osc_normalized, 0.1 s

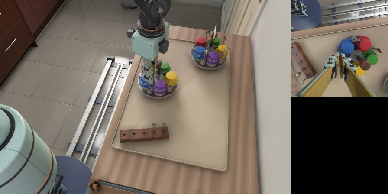R 420 -466 964, 0 0 -100, 96 -28 0, 4. Camera -180 -590 1684, 57 13 -81, 23 -97 0

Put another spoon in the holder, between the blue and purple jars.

[0.001, 0.000, -0.021, 0.000, 0.000, 0.000, 1.00]
